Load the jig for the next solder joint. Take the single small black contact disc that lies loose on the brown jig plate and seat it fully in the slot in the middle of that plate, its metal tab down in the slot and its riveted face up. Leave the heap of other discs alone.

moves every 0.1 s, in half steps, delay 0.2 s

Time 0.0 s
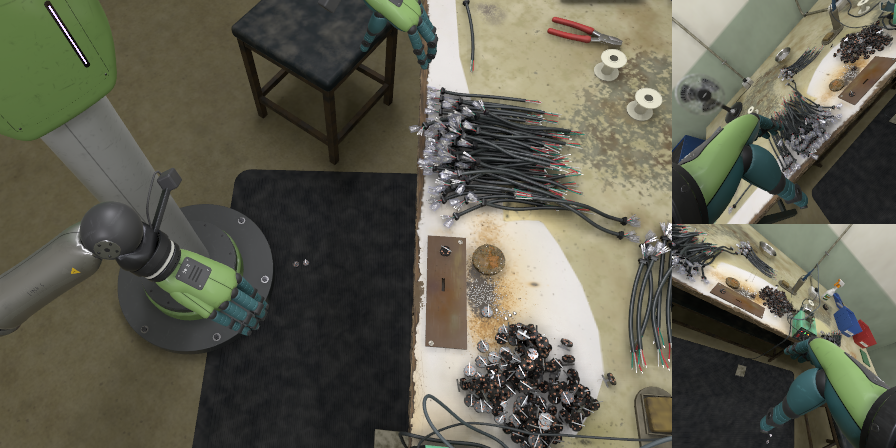C564 R444700319500600500593500464096t515488623i521606624m504606625r487607622l472604602e346686306 L514691431500600500407500536096t515512623i521394624m504394625r487393622l472396602e455681507

hold
Lm500502500
Li498500500m500519499r500511501l500502501
Li496500500m500544485r500542494l502524507
Li495500500m501555462r502563467l506554496
Lm502541456r503551448l507561468
Li498500500m502517469r502523457l505538455
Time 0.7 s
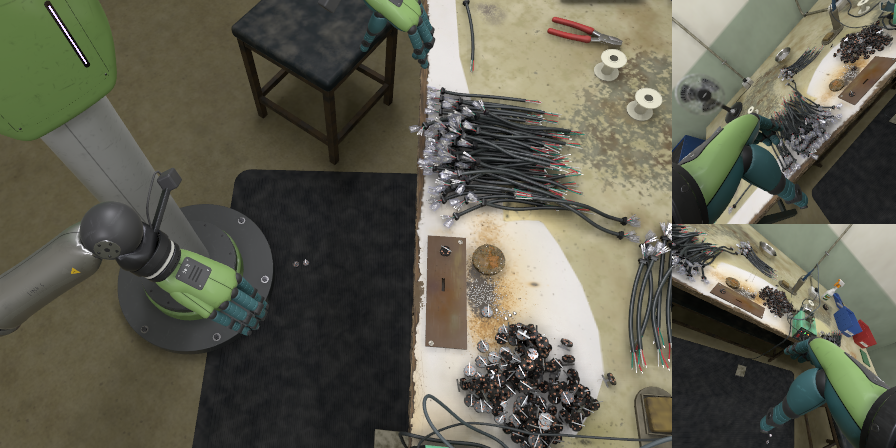C564 R444700319500600500593500464096t515488623i521606624m504606625r487607622l472604602e346686306 L514691431500600500407500536086t515512623i518395624m504428617r487423620l473411608e455681507

Ll501511465
Lm500501494l500500486
Lm500500496r500500498l500499494
Rm500498500 Lr500500498
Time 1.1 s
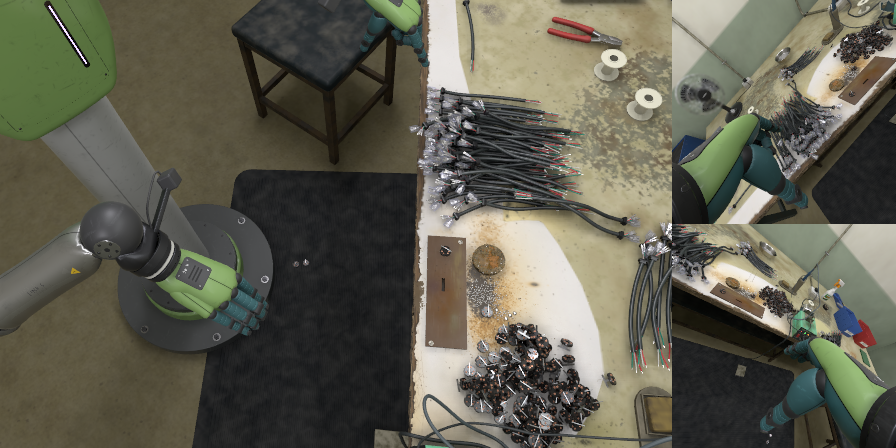C564 R444700319500600500593500464096t515488623i521606624m504606625r487607622l472604602e346686306 L514691431500600500407500536072t515512623i516395624m506456578r490461571l478462564e455681507

Ri498500500m500481499r500489501l500498501 Lr500500498
Ri496500500m500456485r500458494l502476507 Lr500500498
Ri495500500m502445462r502437467l506446496
Rm502459456r503450448l507439468 Lr500500498
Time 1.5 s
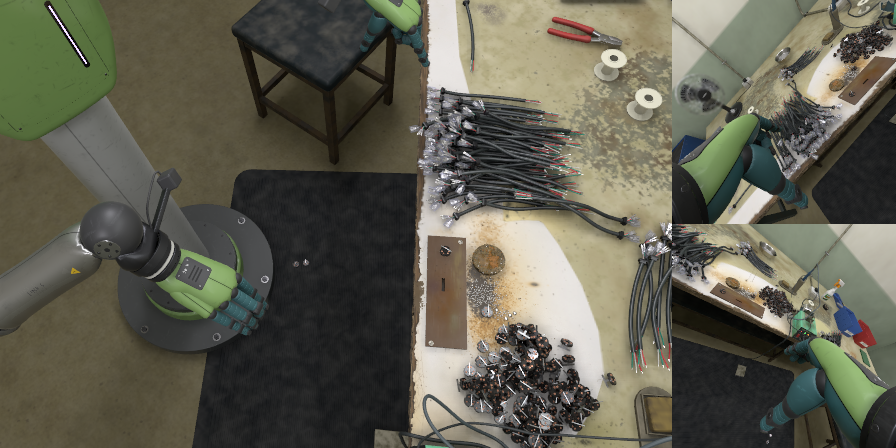C564 R444700319500600500593500464096t515488623i520606624m504594625r487599622l472602603e346686306 L514691431500600500407500536072t515512623i515395624m506456575r490461568l478461560e455681507

Ri498500500m502483469r502477457l505462455 Lr500499499
Rl501489465 Lr500499499
Rm500499494l500500486
Rm500500496r500500498l500501494
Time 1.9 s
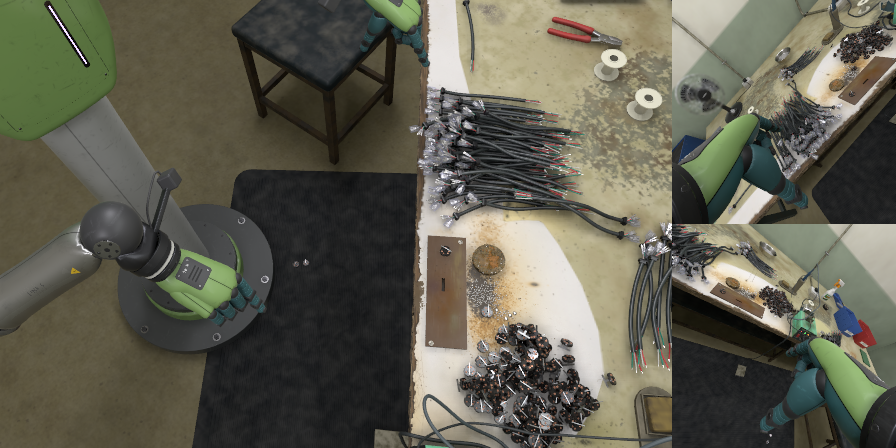C564 R444700319500600500593500464071t515488623i516605624m506544580r490540572l479538570e346686306 L514691431500600500407500536072t515512623i515395624m506456575r490460567l478461560e455681507

Rm500500497r500500498 L501504494502504498500t500494501i500505501
Rr500500498 L504512483503510493500t500489501i500511501
Rr500500498 L508520471504520487500t500488501i500512501
L510528462506528483500t500487500i500513500
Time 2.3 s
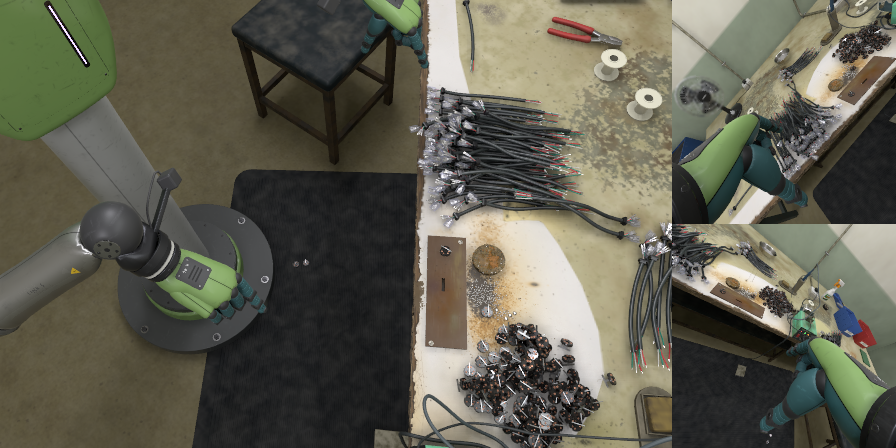C564 R444700319500600500593500464072t515488623i515605624m506544575r490539569l478539560e346686306 L514692430501600501408501538067t515509624i515398625m506456575r490460566l478461560e455681507

Rr500500498 L512534456505530481500t500487500i500513500
Rr500501499 L513534454505530479500t500487500i500513500
Rr500501499 L513534452505532479500t500487500i500513500
L511534454507532479500t500489500i500512500
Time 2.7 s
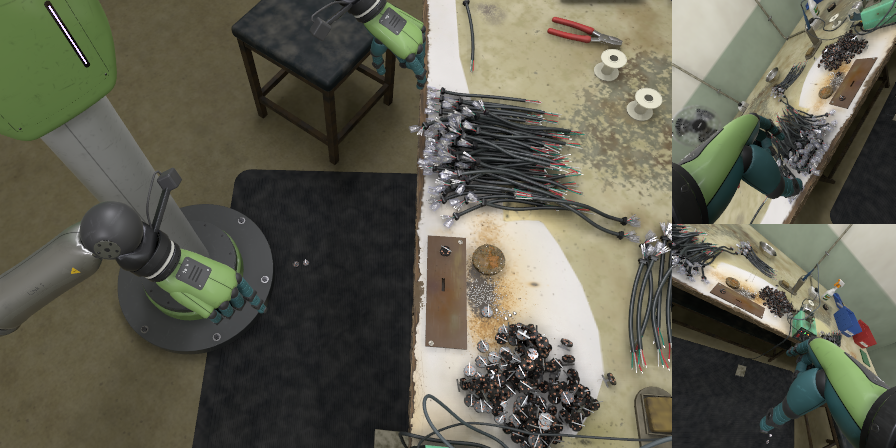C564 R444700319500600500593500464072t515488623i515605624m506544575r490539567l478539560e347686306 L517698421514599504418510556041t515492624i516416625m506456575r490460566l478461560e456681506

L511534454507532479500t500491500i500512500
L511534454505532481500t500492500i500510500
L513534454505532481500t500491500i500504500
L513536454505534479500t500501500
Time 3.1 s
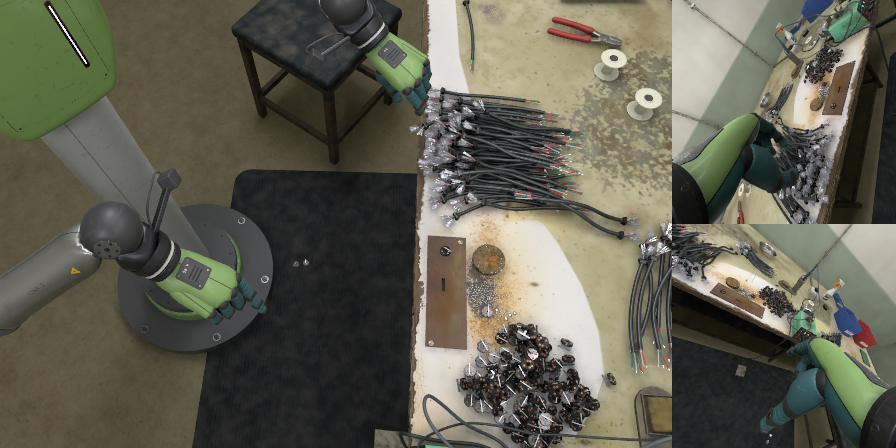C564 R444700319500600500593500464072t515488623i515605624m506544575r490540566l478539560e347686306 L520705411530595503436518575021t515479624i516431625m506456575r490460566l478461560e458680505

L512534456505532479500t501492498i501511498m500500498r500500498l501500498
L512534456505532479500t500498500i500502500m500500499r500500499l501500499
L514534455505532481500t500492499i500505499
L514536455507532481500t501483495i502513495m500500497r500500498l500500498
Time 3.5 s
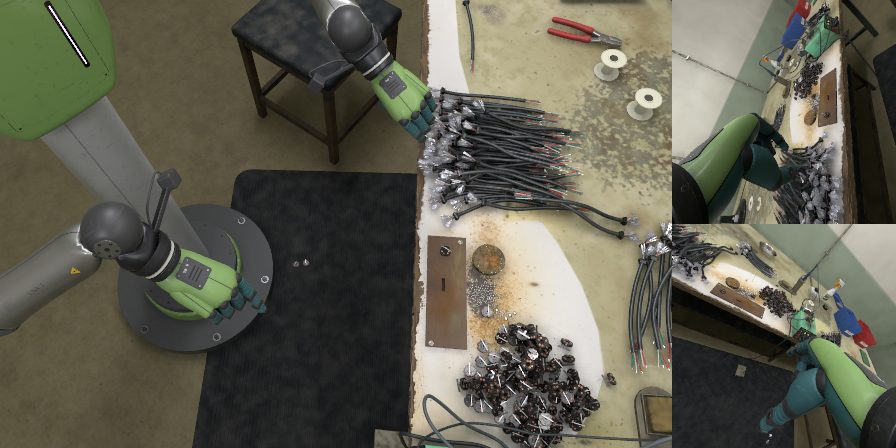C564 R444700319500600500593500464072t515488623i515605624m506544575r490540566l478539560e347686306 L523713401545589498459522589010t516473624i516439625m506456574r490460565l479461559e461680502

L514536455507532479500t500499500i499500500m500500501r500500501l500500501
L514534455505532479500t499505502i498493502l500500501
L512534458505532481500t499510503i498489503m500500502
L514534457505532481500
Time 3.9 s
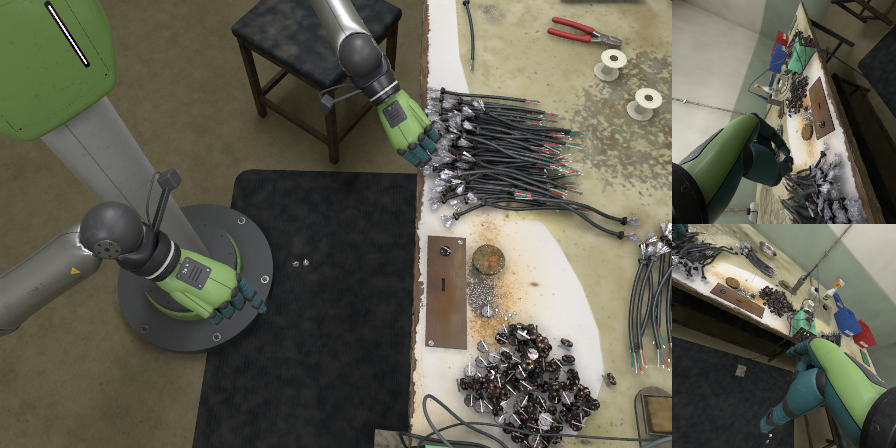C564 R444700319500600500593500464072t515488623i515605624m506544575r490540566l478539560e347686306 L527720391557582490485522597000t516464622i516443623m506456573r490460565l479461559e465680498

L514536455507532481500
L514536455507532481500
L514534457505532481500
L514534455505532479500
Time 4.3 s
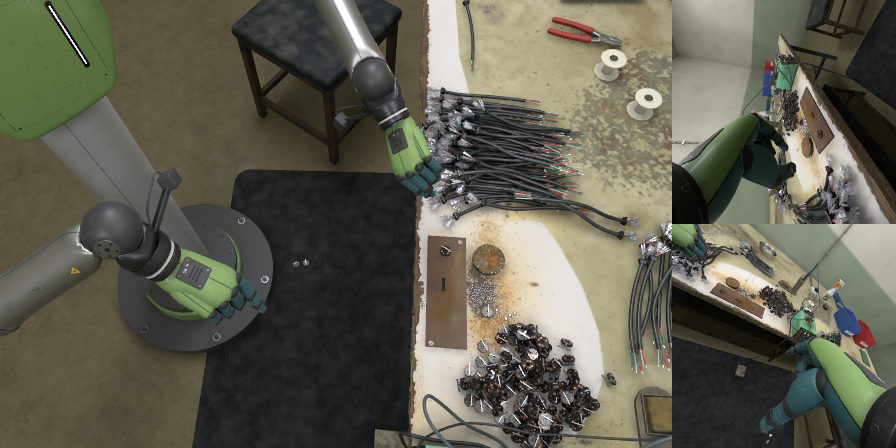C564 R444700319500600500593500464072t515488623i515605624m506544575r490540566l478539560e347686306 L530728380564574480512517598010t515471624i515436625m506456574r490460566l479461560e470679491

L513528466506526483500
L507518479504518489500
L504512485503514493500
L500514484501512496500e524468474
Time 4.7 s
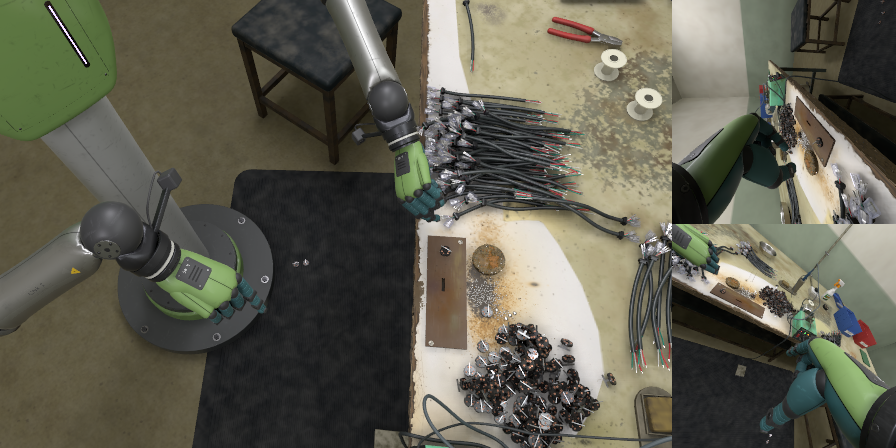C564 R444700319500600500593500464072t515488623i515605624m506544575r490540566l478539560e347686306 L533734372568566468534510594010t515471624i515436625m506456574r490460566l479461560e478674482

L504512485501508494500e524468470
L502514486503508493500e529454463
L508512485503512493500e531444453
L509520478504518489500e529452439
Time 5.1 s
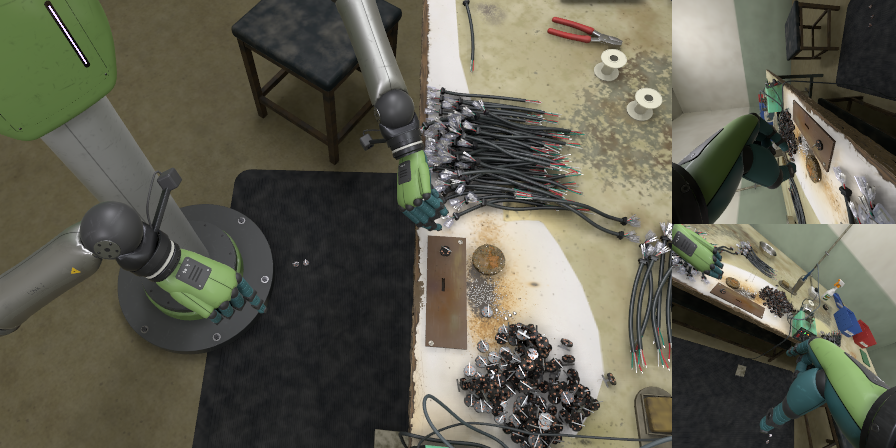C564 R444700319500600500593500464072t515488623i515605624m506544575r490540566l478539560e347686306 L534736368569563464541507591010t515471624i515436625m506456574r490460566l479461560e484667476

L509522476506520487500e521468438
L507518481505516491500e512486456
L502512490503510495500e506494473
L499506496
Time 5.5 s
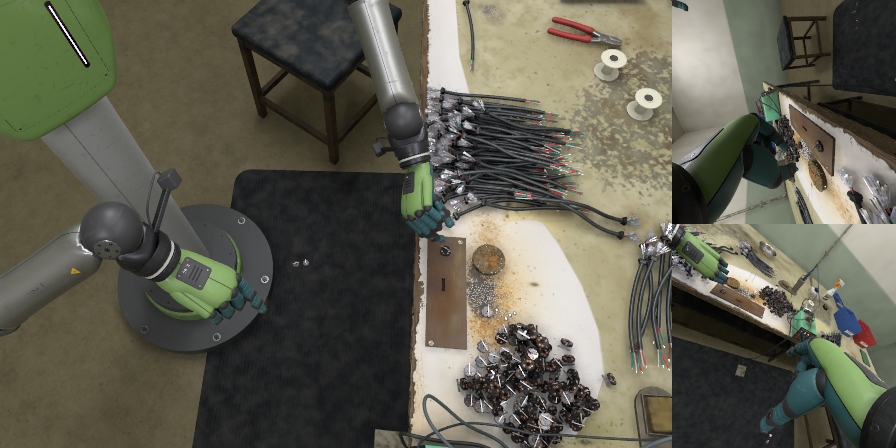C564 R444700319500600500593500464072t515488623i515605624m506544575r490540566l478539560e347686306 L536739363569558457553501585010t515471624i515436625m506456574r490460566l479461560e489657465

hold
hold
hold
L502510498
L505520493
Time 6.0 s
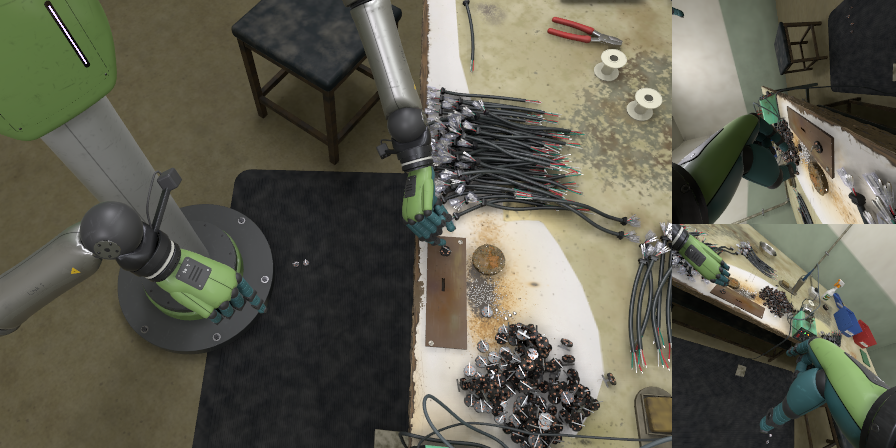C564 R444700319500600500593500464072t515488623i515605624m506544575r490540566l478539560e347686306 L536741362568558455555500584010t515471624i515436625m506456574r490460566l479461560e490656461

L507532491
L509538491
L507540493
L503534495
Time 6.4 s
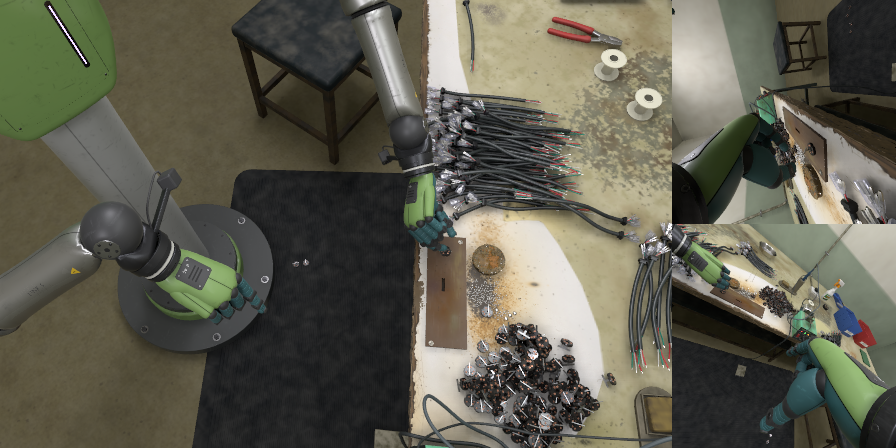C564 R444700319500600500593500464072t515488623i515605624m506544575r490540566l478539560e346686306 L537746361568558455555500584010t515471624i515436625m506456574r490460566l479461560e490659458

L500526498
L500516500
hold
L500502500
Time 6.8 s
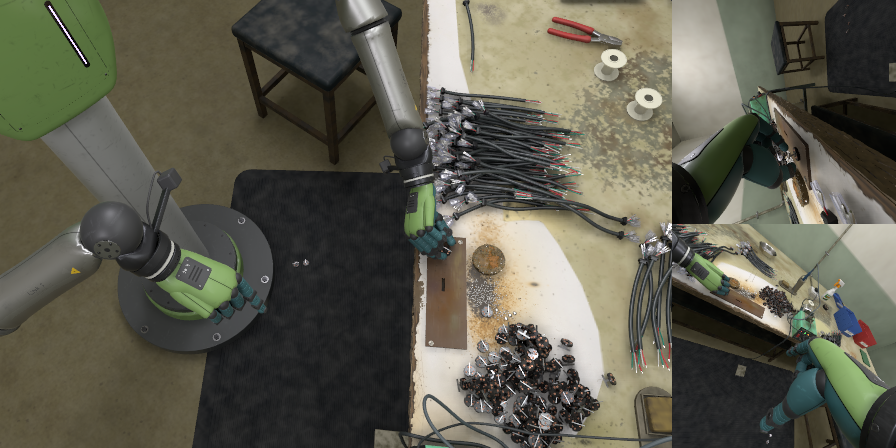C564 R444700319500600500593500464072t515488623i515605624m506544575r490540566l478539560e346686306 L538752360568558455555500584010t515471624i515436625m506456574r490460566l479461560e489663453

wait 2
Lt500497500i500502500
Lt500495500i500504500
Lt500495500
Lt500495500i501504500
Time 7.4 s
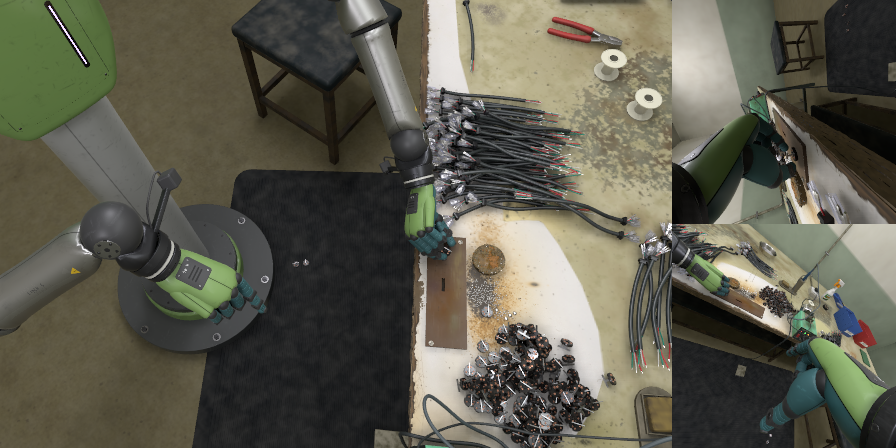C564 R444700319500600500593500464072t515488623i515605624m506544575r490540566l478539560e346686306 L538753360568558456555500584009t515470624i515437625m506456574r490460566l479461560e489664453

Lt500496500i501504500
Lt500496500i501504500
Lt500495500i500504500
Lt500495500i500504500
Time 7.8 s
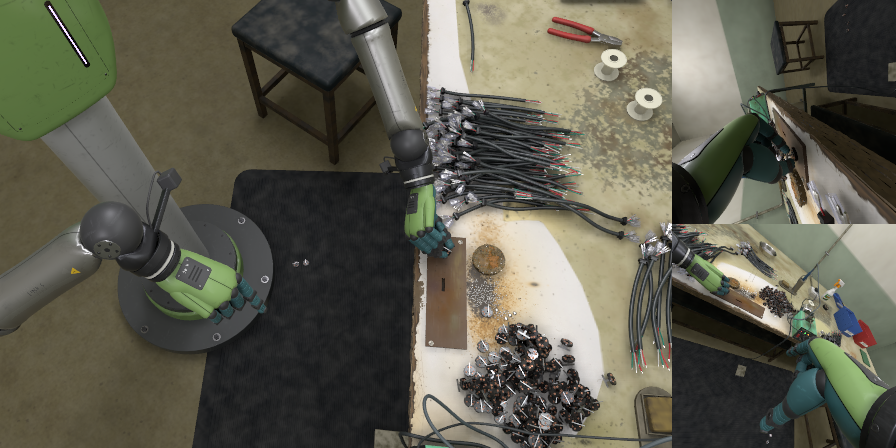C564 R444700319500600500593500464072t515488623i515605624m506544575r490540566l478539560e346686306 L538753360568558456555500584000t515464624i516442625m506456574r490460566l479461560e489664453

Lt500495500i500504500
hold
Lt500495498i501504498m500500499r500500499l500500499
Lt500494497i501506497m500500497r500500497l500500497
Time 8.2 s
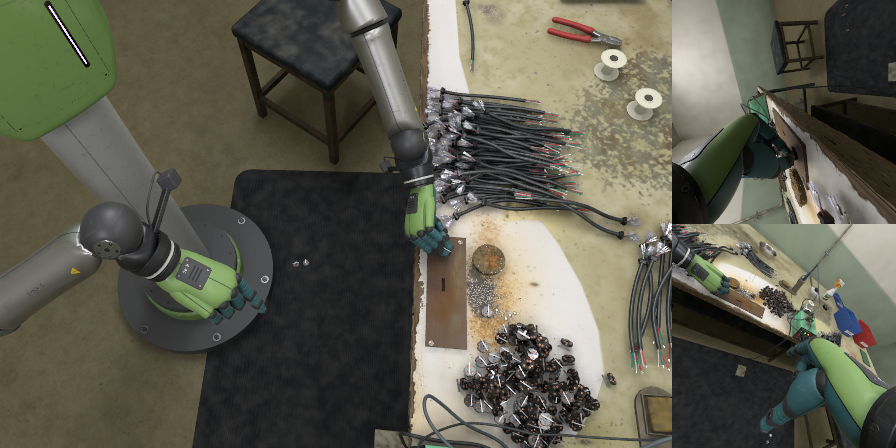C564 R444700319500600500593500464072t515488623i515605624m506544575r490540566l478539560e346686306 L538753360568558456555500584000t515460625i516445626m506456574r490460566l479461560e489664453

Lt500493498i501507498l501500497
Lm500500497r500500497
Lt501494498m500500497r500500497l501499498
Lm500500497l500499498
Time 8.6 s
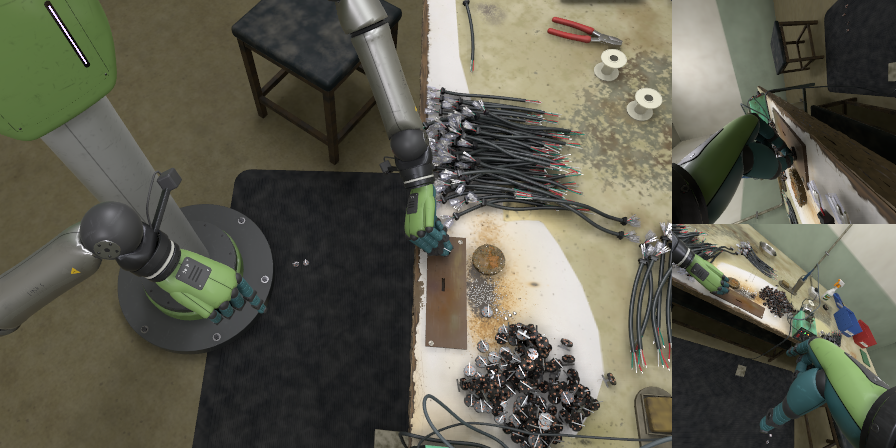C564 R444700319500600500593500464072t515488623i515605624m506544575r490540566l478539560e346686306 L538753360568558456555500584000t515459624i516446626m506456571r490460563l479461557e489664453

hold
Lm500500497r500499498l500499498
L500492500
L500484500
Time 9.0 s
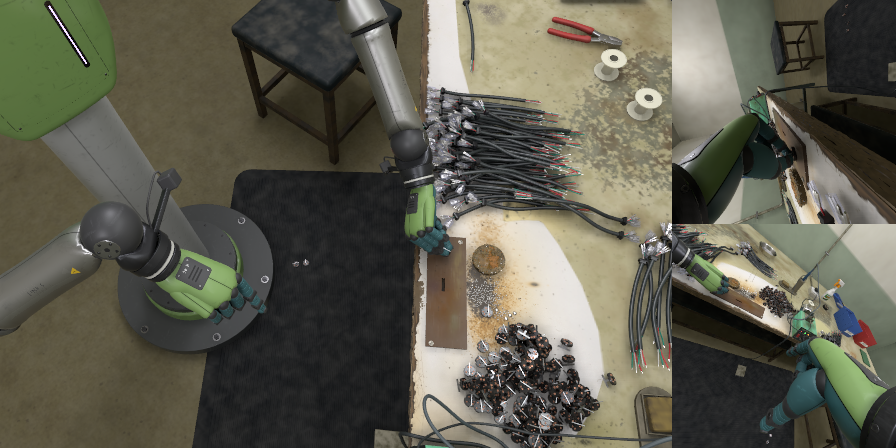C564 R444700319500600500593500464072t515488623i515605624m506544575r490540566l478539560e346686306 L538753360568558456555500584000t515459624i516446626m506456568r490460561l479460555e489664453

L500476500
L500474500
L500478500
L500488500
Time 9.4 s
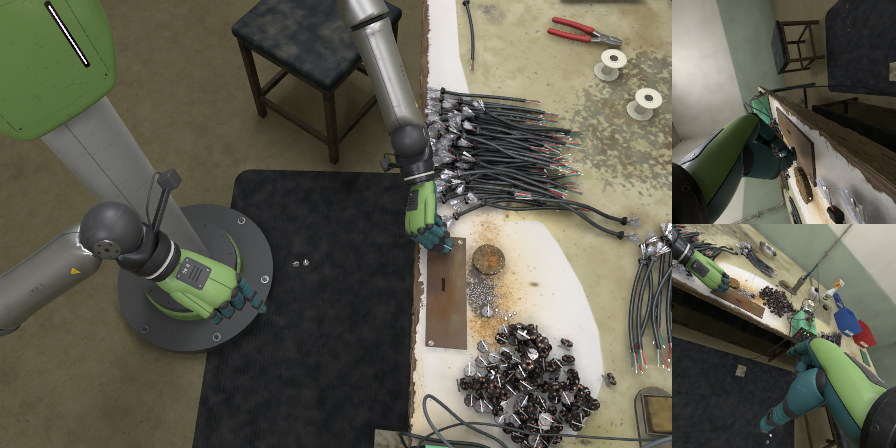C564 R444700319500600500593500464072t515488623i515605624m506544575r490540566l478539560e346686306 L538749360568558456555500584000t515459624i516446626m506456566r490459559l479459553e489662455

L500494500
L500498500
hold
hold
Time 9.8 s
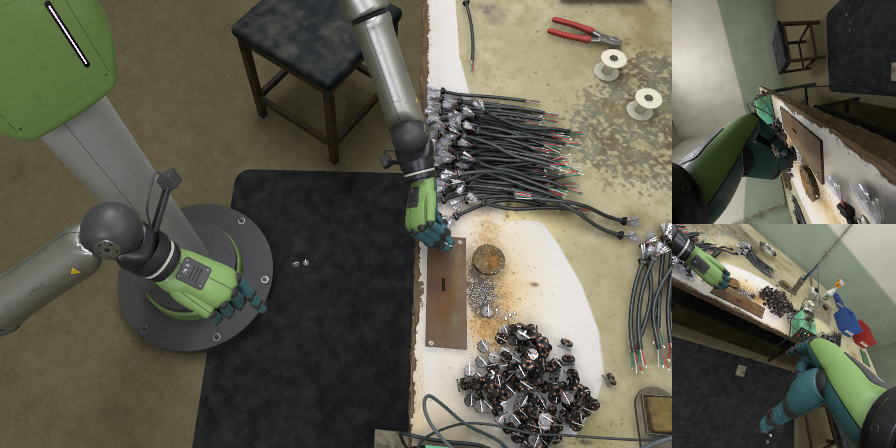C564 R444700319500600500593500464072t515488623i515605624m506544575r490540566l478539560e346686306 L538747360568558456555500584000t515459624i516446626m506456566r490459559l479459553e490660456

R510502499508502499500t500505501i500495501 L497484496498500500500
R519504495516504498500t500511501i500490501 L489468492496500503500
R529506492524504496500t500512501i500488501 L473460480493498509500
R537508490528506496500t500513500i500487500 L456460466492494515500
R543510489532506495500t500512500i500487500 L445460460489492518500e493516521
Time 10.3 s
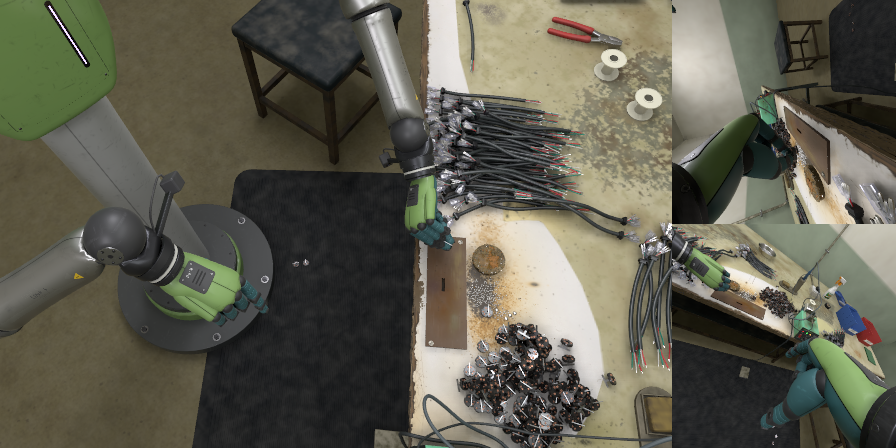C564 R446700319501600505593501463064t515493624i516600625m506544575r490540566l478539560e347687307 L537743359568558455555501584000t515459624i516446626m506456566r490459559l479459553e490659458

R541510490534506495500t500513500i500487500 L445460458489492518500e486534526
R533508491528506496500t500513500i500487500 L454470466490494514500e482548525
R527508494522506497500t500512500i500488500 L461476471492496511500
R525506494518504497500t500510500i500495500 L464478475492496511500
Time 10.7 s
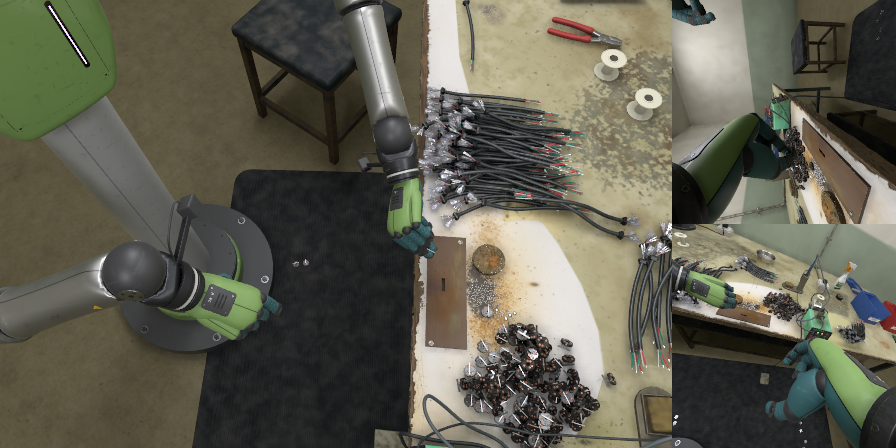C564 R455702318504596528591507460039t515509624i516583625m506544575r490540566l478539560e352688310 L526735351563563454550514586000t515459624i516446626m506456566r490459559l479459553e489662463

R525508494520504497500t500502500i500496500 L461474471492496511500
R533508491526506496500t500502500 L454468464490494514500
R539512490532506495500i500497500l501500499 L449462457486492516500
R543512489534508495500t501511498i501489498m500500498r500500498l501500498 L447462457487490518500
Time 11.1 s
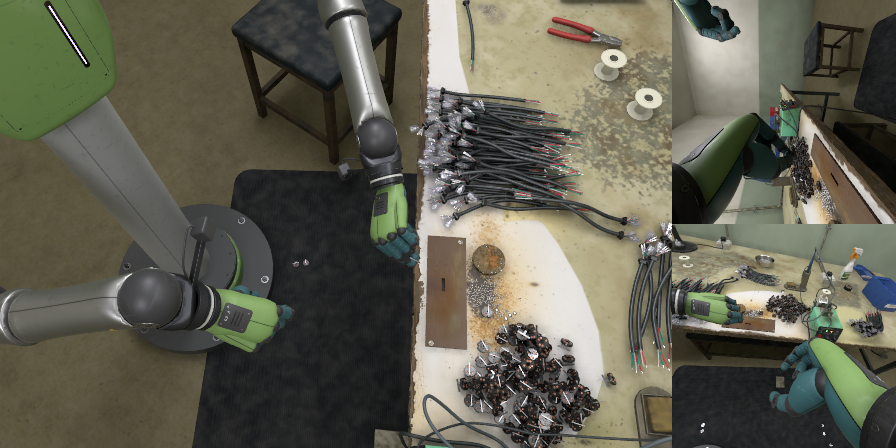C564 R461703317508590543590512459022t515521624i516573625m506544575r490540566l478539560e356689312 L517730345558566452545523586000t515459624i516446626m506456566r490459559l479459553e482676467

R541512490532508495500t500501500i500499500m500500499r500500499l501500500 L447462459487492518500
R541512490532506495500i499502500m500500501 L445464458486492516500t502494499r500499499
R543512489532506495500t499496501m500500501r500500501l500500501 L443462456486492516500
R541512490532508495500 L443464456489492518500
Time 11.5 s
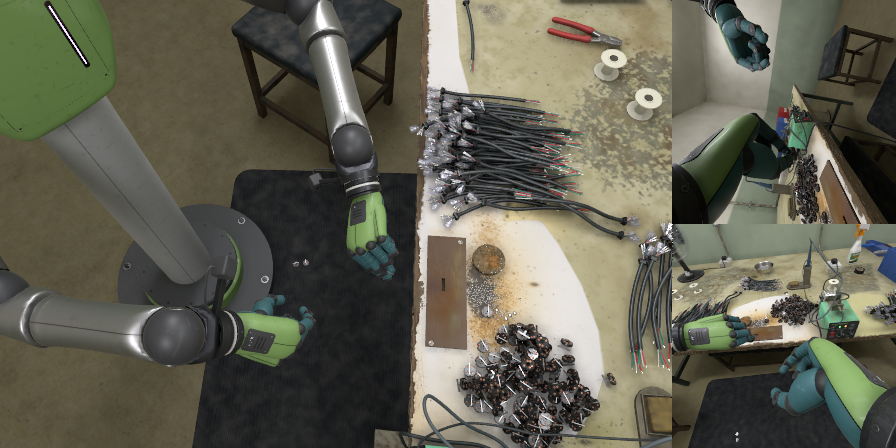C564 R470705315513577563589519458013t516527624i516566624m506544573r490540565l479539559e363688316 L506722336552568449536536586000t515459624i516446626m506456566r490459559l479459553e474691464

R539514492532508497500 L445464458489492518500
R535512493528506496500 L452470465488494516500
R530510496522504497500e529474506 L461474471490494512500e458536464
R518506497514504498500e516478498 L473484480495496507500e468526475
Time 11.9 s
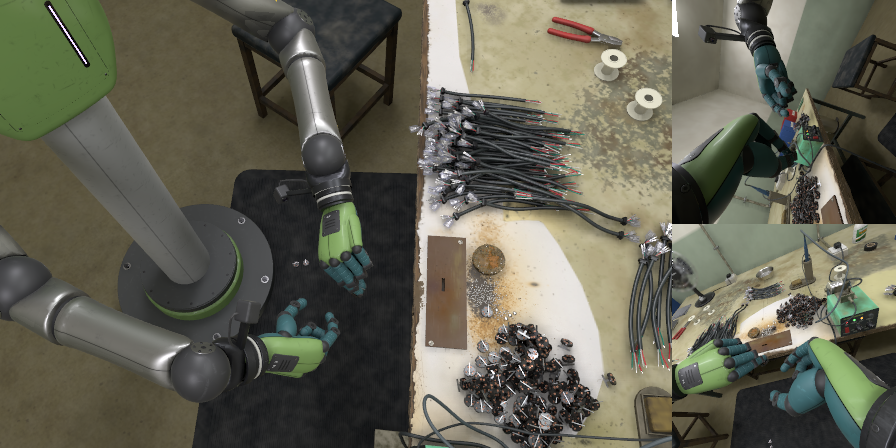C564 R479707314519559579587527459020t515523625i515570625m506544574r490540566l479539560e371685320 L493714327547570446525548584000t516459625i516446626m506456566r490458559l479459553e464703455

R510504497e508488497 L484492488497498505500
R504502499502502500500 L495496497
hold
hold
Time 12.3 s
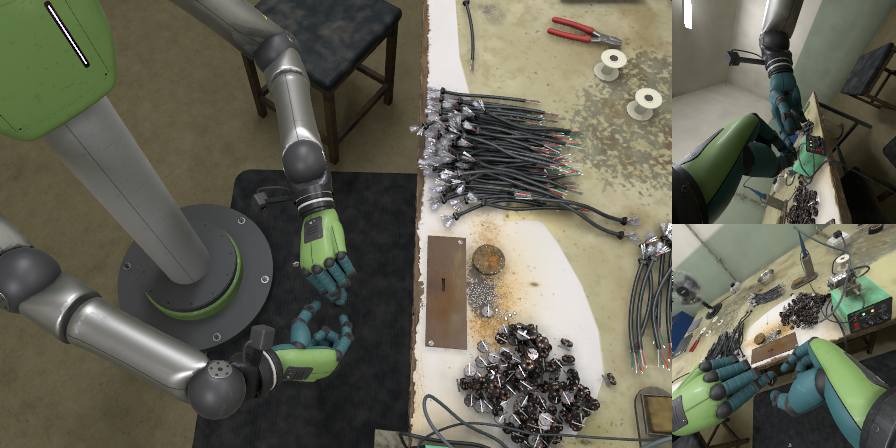C564 R484708313522549585587530461020t515523625i515570625m506544574r490540566l479539560e376680321 L487710323544571444519554582000t516459625i516446626m506456566r490458559l479459553e457708450

hold
R503502504
R505506507498500502500
R506508515496500503500e500496498
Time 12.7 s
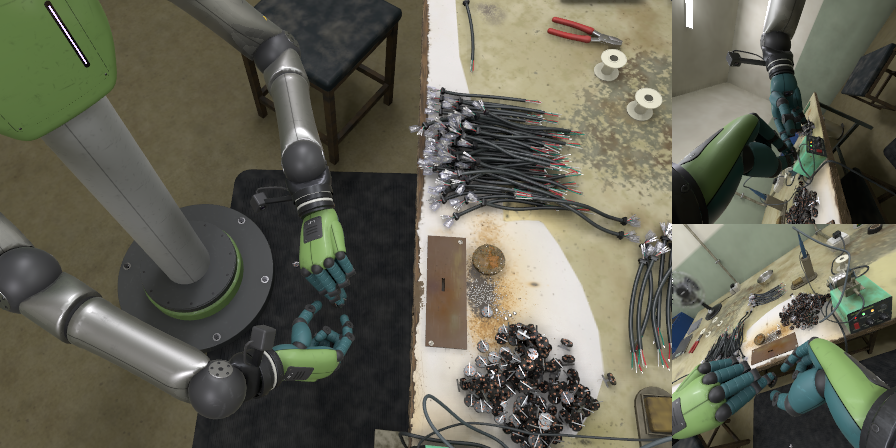C564 R484708313522548585587530460020t515523625i515570625m506544574r490540566l479539560e376680321 L487710323544570444519554582000t516459625i516446626m506456566r490458559l479459553e457708450

R507510517496498501500e497498496
R506510515496500501500
R506508515
R504506512
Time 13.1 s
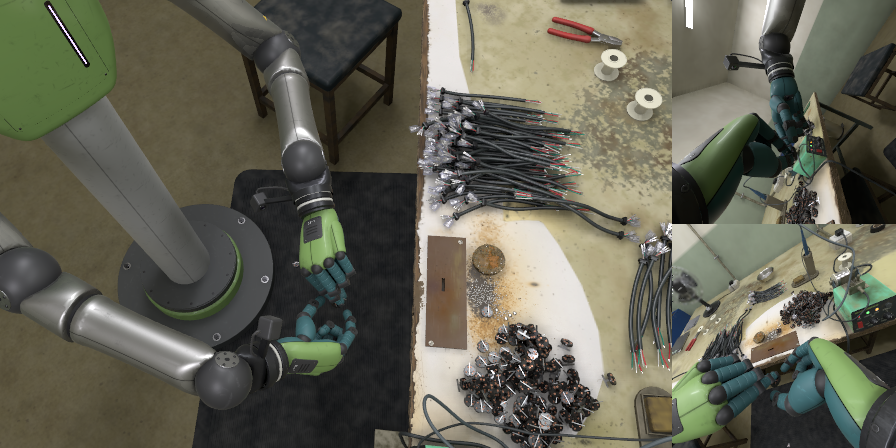C564 R485710316521550584587530460020t515523625i515570625m506544574r490540566l479539560e376680321 L487710323544570444519554582000t516459625i516446626m506456566r490458559l479459553e457708450

R501506506
Re497496494
hold
hold
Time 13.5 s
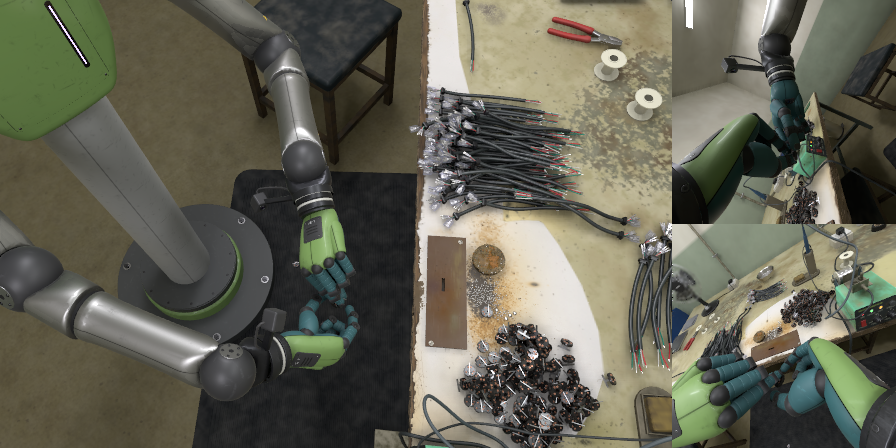C564 R486712318521551583586530460020t515523625i515570625m506544574r490540566l479539560e376681322 L487710323544570444519554582000t516459625i516446626m506456566r490458559l479459553e457708450

hold
Rt500505500i500499501
Rt500507500i500497501
Ri500496500
Rt500505500i500493500
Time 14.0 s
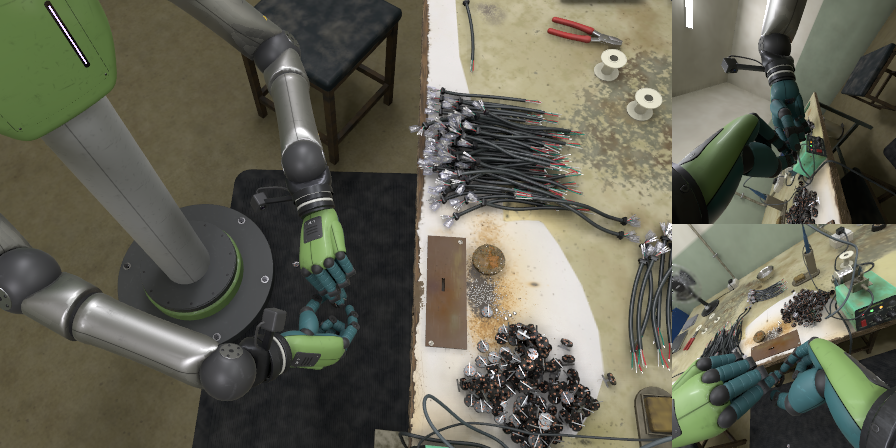C564 R486712318521551583586530460017t515525625i515570626m506544574r490540566l479539560e376681321 L487710323544570444519554582000t516459625i516446626m506456566r490458559l479459553e457708450

Rt500505500i500493500
Rt500502500i500494500
Rt500502499i500497499
R500500502t501505498i501494498m500500498r500500498l500500498
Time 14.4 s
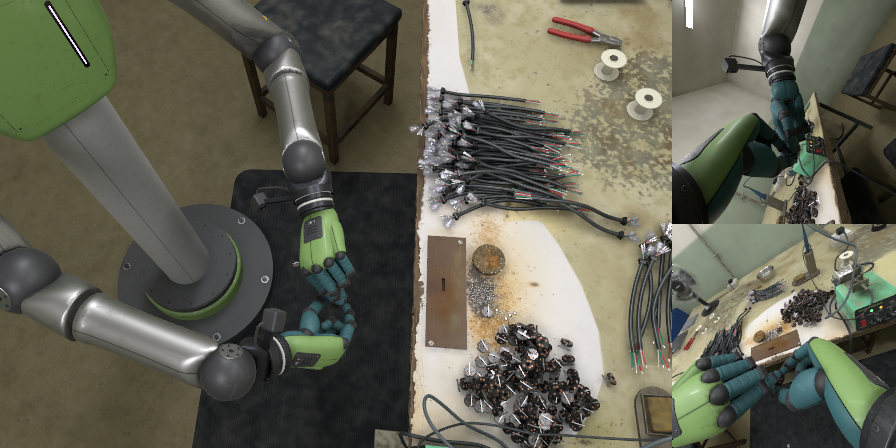C564 R486712318521551583586530460009t515530625i515565626m506544574r490540566l479539560e376681321 L487710323544570444519554582000t516459625i516446626m506456566r490458559l479459553e457708450

Ri501495498m500500497r500500497
Rt501507499i501494499m500500497l501500497
Rt500506499m500500497r500500497
hold
